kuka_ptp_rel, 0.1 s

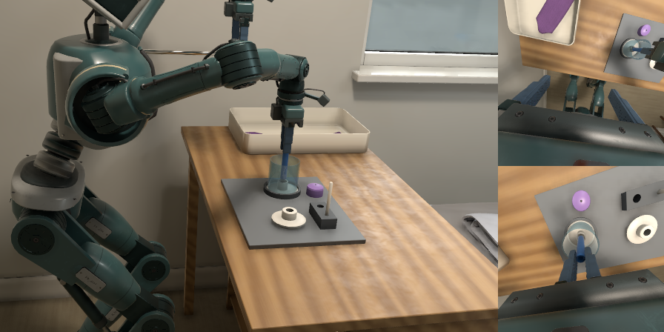R joints 118 24 -117 89 -63 76 -124, 493 -103 140, 1 1 -100, 0 -100 -1, 15. L joints 146 29 -113 91 -43 98 -125, 395 132 352, 0 0 -100, 0 -100 0, 110. Torso joints 264. Base. Camera 88 -1515 691, 20 90 -39, 98 -18 7

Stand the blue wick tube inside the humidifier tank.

R: PTP_REL {A1 -0.54, A2 0.01, A3 -0.21, A4 0.23, A5 -0.49, A6 -0.59, A7 0.23}
R: GRIP(9.8)
